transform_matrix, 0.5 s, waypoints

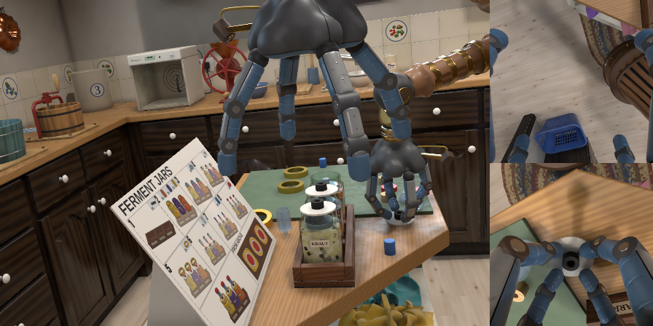R 365 -248 32, -5 -11 -99, 99 -12 -4, 37, tips 0 -28 179, 28 0 179, 0 28 179, -28 0 179. L 712 192 345, 0 0 -100, 0 -100 0, 195, tips 0 110 179, 110 0 179, 0 -110 179, -110 0 179. Base. Camera 912 736 491, -19 -94 -26, -96 24 -14
right matrix: 0.113 0.992 -0.053 0.365 0.987 -0.118 -0.108 -0.248 -0.114 -0.040 -0.993 0.032; gripper: 0.037; thumb: 0.000 -0.028 0.179; index: 0.028 0.000 0.179; middle: 0.000 0.028 0.179; ring: -0.028 0.000 0.179
left matrix: 1.000 0.000 -0.002 0.712 0.000 -1.000 0.001 0.192 -0.002 -0.001 -1.000 0.345; gripper: 0.195; thumb: 0.000 0.110 0.179; index: 0.110 0.000 0.179; middle: 0.000 -0.110 0.179; ring: -0.110 0.000 0.179
base: 0.000 0.000 0.000

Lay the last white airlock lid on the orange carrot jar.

right matrix: 0.113 0.992 -0.051 0.365 0.987 -0.118 -0.107 -0.249 -0.113 -0.038 -0.993 0.029; gripper: 0.027; thumb: 0.000 -0.022 0.179; index: 0.023 0.000 0.179; middle: 0.000 0.024 0.179; ring: -0.023 0.000 0.179
left matrix: 1.000 0.000 -0.001 0.711 0.000 -1.000 0.001 0.192 -0.001 -0.001 -1.000 0.345
